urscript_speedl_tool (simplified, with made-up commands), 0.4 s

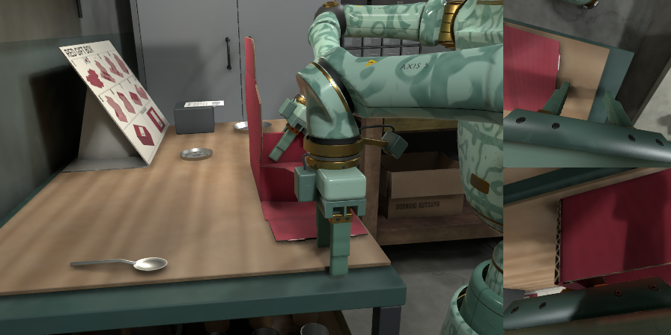R 40 269 894, -60 80 -4, 8 1 -100, 9. L 91 282 490, 0 100 0, 8 0 -100, 60. Base. Camera 1163, -1 32 95, 100 4 0

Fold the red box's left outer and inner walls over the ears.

right: speedl(in_tool([0.000, 0.000, 0.000, 0.00, 0.00, 0.00]), a=5)
right: rq_move(237)
left: speedl(in_tool([0.001, -0.029, -0.013, 0.01, -0.01, 0.00]), a=5)
left: rq_move(111)
set_base([0.000, 0.000, 0.000])
